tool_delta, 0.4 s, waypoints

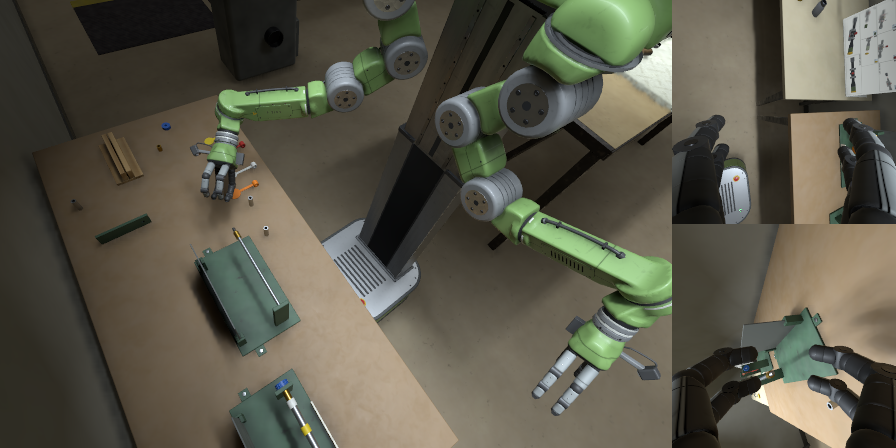R -225 806 525, -9 48 -87, 4 88 48, 50, tips 18 -33 132, 18 33 132, -18 33 132, -18 -33 132. L 526 687 76, -17 86 -48, -79 -41 -46, 126, tips 18 74 147, 18 -74 147, -18 -74 147, -18 74 147. Base. Camera 948, 10 86 50, 99 -12 0

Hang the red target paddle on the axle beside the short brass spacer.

R501499503500500500501t500500500i500500500m500500499r500500499 L501502503500500501500 B478491500
